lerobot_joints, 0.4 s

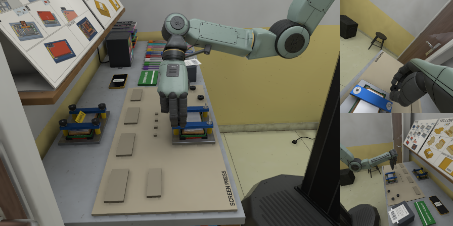R joints 17 20 84 38 -95 -74, 612 -23 97, 2 2 -100, 44 90 3, 17, tips 19 38 149, 31 75 150, 8 73 150, -14 52 67. Torso joints 731. Base. Camera 853 602 504, -28 -82 -50, -94 34 -3
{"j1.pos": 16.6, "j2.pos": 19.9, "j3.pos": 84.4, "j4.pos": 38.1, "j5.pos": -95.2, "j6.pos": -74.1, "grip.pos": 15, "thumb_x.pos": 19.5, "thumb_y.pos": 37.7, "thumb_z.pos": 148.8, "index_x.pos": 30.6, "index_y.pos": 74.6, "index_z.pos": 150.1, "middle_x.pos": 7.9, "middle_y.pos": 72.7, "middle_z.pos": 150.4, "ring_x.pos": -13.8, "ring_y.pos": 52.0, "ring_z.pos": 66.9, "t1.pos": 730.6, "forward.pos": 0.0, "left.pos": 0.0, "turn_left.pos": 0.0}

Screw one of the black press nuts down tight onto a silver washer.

{"j1.pos": 19.1, "j2.pos": 26.6, "j3.pos": 74.9, "j4.pos": 39.0, "j5.pos": -104.5, "j6.pos": -89.7, "grip.pos": 2, "thumb_x.pos": 19.2, "thumb_y.pos": 48.7, "thumb_z.pos": 146.0, "index_x.pos": 30.1, "index_y.pos": 70.6, "index_z.pos": 148.9, "middle_x.pos": 7.6, "middle_y.pos": 67.4, "middle_z.pos": 148.3, "ring_x.pos": -13.8, "ring_y.pos": 51.4, "ring_z.pos": 67.3, "t1.pos": 730.5, "forward.pos": 0.0, "left.pos": 0.0, "turn_left.pos": 0.0}
